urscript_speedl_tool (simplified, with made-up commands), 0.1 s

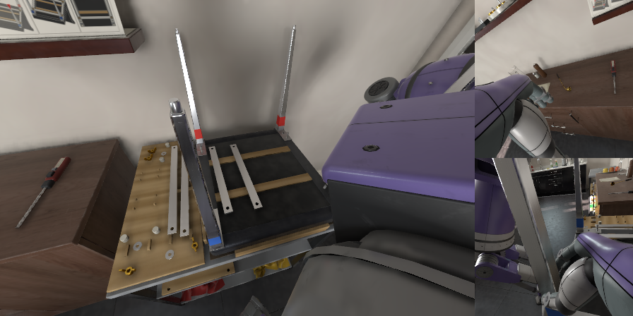R 318 313 239, 18 75 -64, -97 1 -25, 20, tips 15 29 124, 23 64 125, 6 64 125, -10 43 56. L -518 -58 -178, 0 100 0, 77 0 -64, 96, tips 15 12 123, 21 -106 124, 4 -106 125, -13 -107 122. Base. Head -50 45. Camera 522, 0 71 71, 100 0 0

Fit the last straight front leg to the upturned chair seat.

right: speedl(in_tool([-0.012, -0.001, 0.008, 0.00, 0.00, 0.00]), a=5)
right: rq_move(239)
right: set_thumb([0.000, 0.000, 0.000])
right: set_index([0.000, 0.000, 0.000])
right: set_middle([0.000, 0.000, 0.000])
right: set_ring([0.000, 0.000, 0.000])
left: speedl(in_tool([0.000, 0.000, 0.000, 0.00, 0.00, 0.00]), a=5)
left: rq_move(0)
left: set_thumb([0.000, 0.000, 0.000])
left: set_index([0.000, 0.000, 0.000])
left: set_middle([0.000, 0.000, 0.000])
left: set_ring([0.000, 0.000, 0.000])
set_base([0.000, 0.000, 0.00])
set_head([0.00, 0.00])
